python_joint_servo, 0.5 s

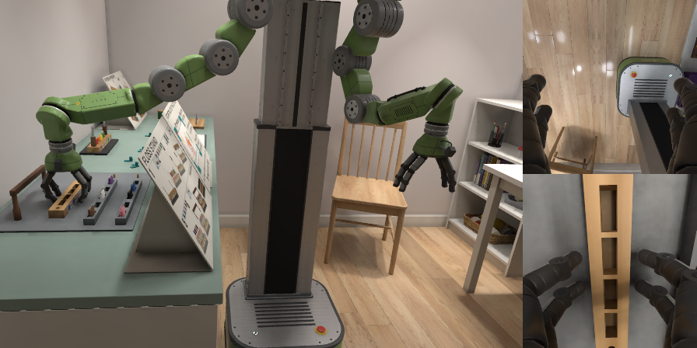R joints 76 33 17 30 143 99 -16, 184 -722 26, -12 0 -99, -2 100 0, 56, tips 18 -36 146, 18 36 147, -18 35 147, -18 -35 147. L joints 20 -36 55 94 61 -149 131, 351 294 135, 0 0 -100, 0 -100 0, 126, tips 18 74 147, 18 -74 147, -18 -74 147, -18 74 147. Torso joints 796. Base. Camera 1316 -317 502, -93 14 -33, 12 99 6
right.servo_j([1.320, 0.583, 0.296, 0.526, 2.493, 1.724, -0.281])
right.gripper.move(0.056)
right.move_thumb(0.018, -0.036, 0.146)
right.move_index(0.018, 0.036, 0.147)
right.move_middle(-0.018, 0.035, 0.147)
right.move_ring(-0.018, -0.035, 0.147)
left.servo_j([0.347, -0.622, 0.965, 1.632, 1.065, -2.602, 2.288])
left.gripper.move(0.126)
left.move_thumb(0.018, 0.074, 0.147)
left.move_index(0.018, -0.074, 0.147)
left.move_middle(-0.018, -0.074, 0.147)
left.move_ring(-0.018, 0.074, 0.147)
torso.move(0.796)
base.move(0.000, 0.000, 0.000)

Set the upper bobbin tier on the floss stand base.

right.servo_j([1.321, 0.580, 0.298, 0.528, 2.493, 1.725, -0.282])
right.gripper.move(0.034)
right.move_thumb(0.018, -0.027, 0.146)
right.move_index(0.018, 0.026, 0.146)
right.move_middle(-0.018, 0.024, 0.146)
right.move_ring(-0.018, -0.024, 0.146)
